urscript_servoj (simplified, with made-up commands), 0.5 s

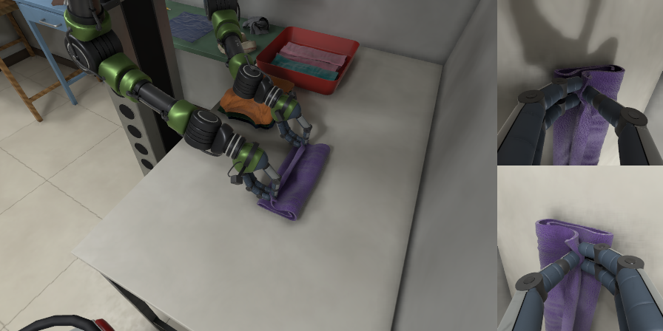R joints 8 -24 103 63 -13 108, 467 -244 37, 54 -2 -84, -83 -15 -53, 0, tips 0 -8 147, 12 6 146, -12 7 147. L joints -48 -7 89 -74 -46 -95, 476 -28 37, 54 -2 -84, 84 -3 54, 0, tips 0 11 147, 12 -6 147, -12 -7 147. Torso joints 709. Base. Camera 607 -671 659, -28 59 -76, 90 43 0
right: servoj([0.1359, -0.4230, 1.7896, 1.0982, -0.2325, 1.8866])
right: rq_move(255)
right: set_thumb([0.000, -0.008, 0.147])
right: set_index([0.012, 0.006, 0.146])
right: set_middle([-0.012, 0.007, 0.147])
left: servoj([-0.8443, -0.1255, 1.5482, -1.2993, -0.7987, -1.6556])
left: rq_move(255)
left: set_thumb([0.000, 0.011, 0.147])
left: set_index([0.012, -0.006, 0.147])
left: set_middle([-0.012, -0.007, 0.147])
set_torso([0.709])
set_base([0.000, 0.000, 0.0000])

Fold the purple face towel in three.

right: servoj([0.1349, -0.4179, 1.8309, 0.8710, -0.2704, 2.1203])
right: set_thumb([0.000, 0.005, 0.141])
right: set_index([0.012, -0.003, 0.143])
right: set_middle([-0.012, -0.002, 0.143])
left: servoj([-0.8331, -0.1244, 1.5864, -1.2327, -0.8024, -1.7325])
left: set_thumb([0.000, -0.004, 0.140])
left: set_index([0.012, 0.004, 0.142])
left: set_middle([-0.012, 0.003, 0.143])
set_base([0.000, 0.000, -0.0004])
